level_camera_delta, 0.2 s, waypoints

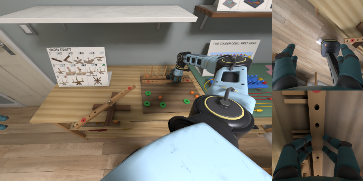R 325 555 564, 1 100 0, 4 0 -100, 25, tips 18 -21 130, 19 20 131, -19 20 130, -19 -21 131. L -498 302 70, 0 100 0, 80 0 60, 112, tips 19 66 131, 19 -66 131, -19 -66 131, -19 66 131. Base. Head -37 51. Camera 584, 0 77 63, 100 0 0

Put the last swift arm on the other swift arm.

R500482499499499501486t500525489i500461477m500462478r500540477 L501500501500500500500 B500500500
